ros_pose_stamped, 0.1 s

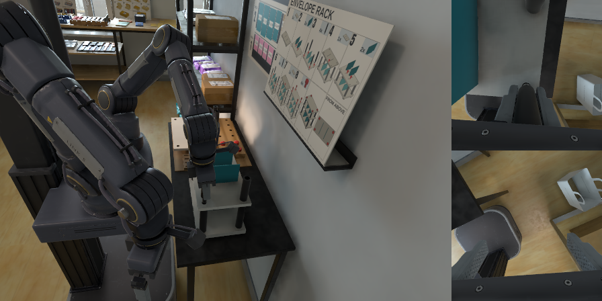R 207 -450 241, 0 0 -100, -33 -94 0, 110. L 345 -212 214, 10 0 -99, 1 -100 0, 24. Base. Camera 250 -751 772, 21 78 -59, 98 -19 9
right_pose: {position: {x: 0.2074, y: -0.4505, z: 0.2412}, orientation: {x: -0.986, y: 0.167, z: -0.002, w: 0.000}}
right_gripper: {position: 0.1100}
left_pose: {position: {x: 0.3452, y: -0.2119, z: 0.2144}, orientation: {x: 0.999, y: 0.007, z: 0.051, w: 0.001}}
left_gripper: {position: 0.0243}
base: {forward: 0.0000, left: 0.0000, turn_left: 0.000}

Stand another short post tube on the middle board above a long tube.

right_pose: {position: {x: 0.2076, y: -0.4507, z: 0.2410}, orientation: {x: -0.986, y: 0.167, z: -0.002, w: 0.000}}
left_pose: {position: {x: 0.3453, y: -0.2113, z: 0.2070}, orientation: {x: 0.999, y: 0.007, z: 0.051, w: 0.001}}
left_gripper: {position: 0.0210}
base: {forward: -0.0001, left: 0.0001, turn_left: 0.000}
